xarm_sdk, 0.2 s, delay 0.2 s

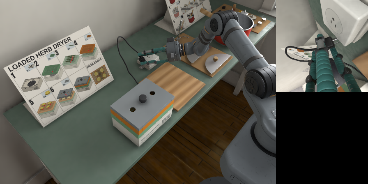R 759 -105 83, 74 60 -29, -5 -39 -92, 45. Base. Camera 105 610 888, 46 -48 -74, -72 -69 0
arm.set_servo_cartesian([759.3, -105.0, 83.0, -107.5, -15.0, -46.3])
arm.set_gripper_position(298)
base.move(0.0, 0.0, 0.0)

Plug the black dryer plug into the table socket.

arm.set_servo_cartesian([751.8, -119.5, 87.3, -108.0, -15.3, -46.5])
arm.set_gripper_position(202)
base.move(-0.2, 0.0, 0.0)
